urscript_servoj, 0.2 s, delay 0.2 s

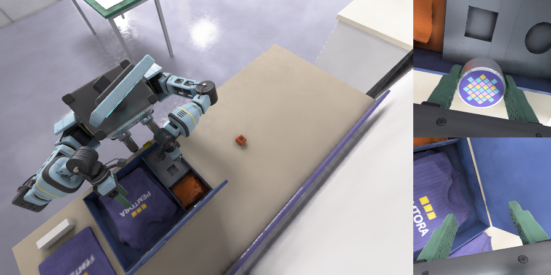R joints 149 40 -74 102 84 -101 -30, 557 -197 1136, 57 -1 -82, 82 0 57, 70. L joints 138 24 -89 106 104 -93 -7, 455 59 931, 0 0 -100, -100 0 0, 55. Torso joints 305. Base. Camera 871 -13 1850, -37 25 -89, 66 75 -6
servoj([2.5940, 0.6955, -1.2919, 1.7752, 1.4713, -1.7698, -0.5152]) # right
rq_move(93) # right
servoj([2.4041, 0.4127, -1.5521, 1.8488, 1.8203, -1.6257, -0.1230]) # left
rq_move(128) # left
set_torso([0.305])
set_base([0.000, 0.000, 0.0000])

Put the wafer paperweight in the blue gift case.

servoj([2.5926, 0.6957, -1.2926, 1.7765, 1.4704, -1.7688, -0.5146]) # right
servoj([2.4097, 0.3238, -1.5388, 1.9675, 1.8398, -1.5851, 0.0809]) # left
rq_move(150) # left
set_torso([0.306])
